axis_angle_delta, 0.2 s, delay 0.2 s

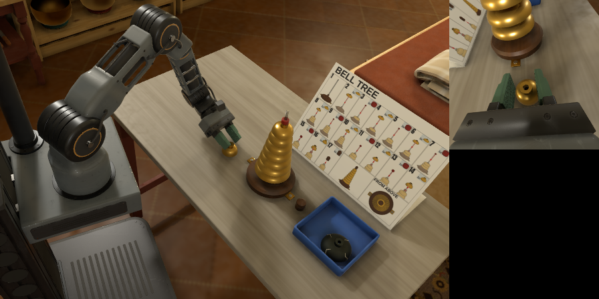R 507 37 787, 30 -85 -42, -94 -34 0, 36. Base. Camera 54 -736 1734, 33 58 -74, 91 -41 8

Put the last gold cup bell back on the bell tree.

position: 0.0 0.0 0.0; gripper: 1.2
base: 0.0 0.0 0.0
